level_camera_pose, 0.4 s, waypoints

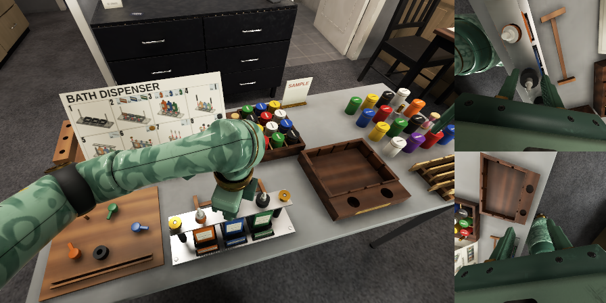R 423 282 264, -1 100 1, 71 1 -71, 59. L 11 451 207, 0 100 -1, 31 0 95, 41. Base. Head 0 51. Camera 592, 0 78 63, 100 0 0
R606570316499600501571501429059 L503613302500600499531500595041 B500500500 E500500

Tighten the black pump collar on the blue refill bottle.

L503613302500600499519501598046
